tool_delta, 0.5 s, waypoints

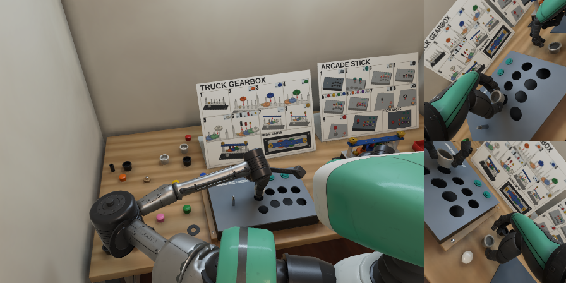R 349 742 668, 0 100 0, -51 0 86, 47, tips 15 15 124, 24 78 125, 6 77 125, -10 40 66, -21 39 60. L 124 703 636, -1 100 0, -17 0 -98, 22, tips 15 -29 124, 24 -66 125, 6 -66 125, -10 -43 56, -22 -42 51. Base. Camera 789, -1 63 78, 100 2 0

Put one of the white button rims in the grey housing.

R500500500500500500501t500500500i500500500r500500500l500500500 L500500507499501500485t501490497i498505499m500505498r500500500l500500500 B500500500
